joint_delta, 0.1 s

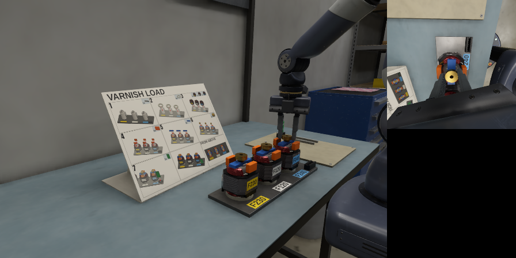R joints 12 16 113 1 51 -120, 366 -61 113, -1 1 -100, -95 -31 0, 30. Torso joints 528. Base. Camera 8 691 331, 70 -67 -25, -70 -72 0

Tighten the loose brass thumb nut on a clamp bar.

R500500500500499501491 B500500500
